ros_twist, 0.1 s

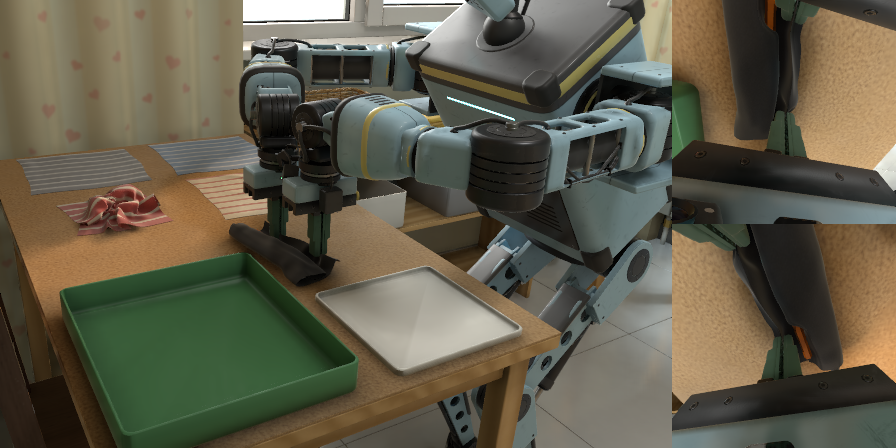R 521 -114 19, 0 1 -100, 100 -2 0, 2. L 508 3 33, 0 2 -100, -100 2 0, 2. Base. Camera 1028 847 506, -50 -77 -40, -85 53 5

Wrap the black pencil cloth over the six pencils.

right_twist: {linear: {x: -0.022, y: 0.006, z: 0.008}, angular: {x: 0.00, y: 0.00, z: 0.00}}
right_gripper: {position: 0.005}
left_twist: {linear: {x: -0.012, y: 0.001, z: -0.001}, angular: {x: 0.00, y: 0.00, z: 0.00}}
left_gripper: {position: 0.004}
cmd_vel: {linear: {x: 0.000, y: 0.000}, angular: {z: 0.00}}
